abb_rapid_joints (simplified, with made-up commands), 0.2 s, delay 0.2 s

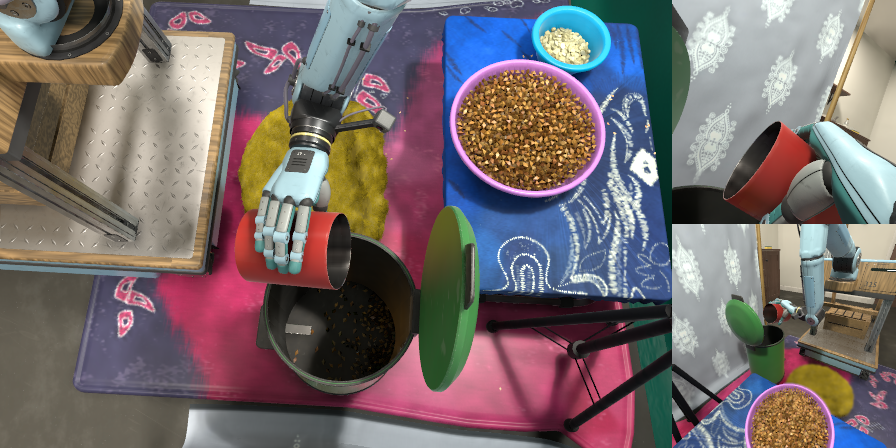R joints 7 64 3 132 91 -90 30, 606 -316 485, 5 -78 -62, -27 -61 75, 96, tips 16 -16 122, 22 111 122, 3 103 126, -13 104 122, -28 106 101. Torso joints 275. Camera 664 -537 1235, -3 33 -94, 100 6 -1
MoveAbsJ [7.0,63.7,2.9,132.4,91.2,-89.7,29.5], v10, fine, tool0;
g_MoveTo 96.0;
Set_thumb [16.4,-15.8,121.8];
Set_index [21.6,111.1,122.1];
Set_middle [3.1,102.6,125.9];
Set_ring [-13.0,104.0,122.0];
Set_little [-28.2,105.5,100.7];
Set_torso [275.0];

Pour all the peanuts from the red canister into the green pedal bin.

MoveAbsJ [-2.5,66.6,8.8,127.5,95.7,-92.8,47.0], v300, fine, tool0;
g_MoveTo 92.9;
Set_thumb [16.0,21.6,128.0];
Set_index [20.7,91.0,128.3];
Set_middle [4.3,89.6,126.1];
Set_ring [-12.5,100.9,122.7];
Set_little [-28.1,105.2,101.2];
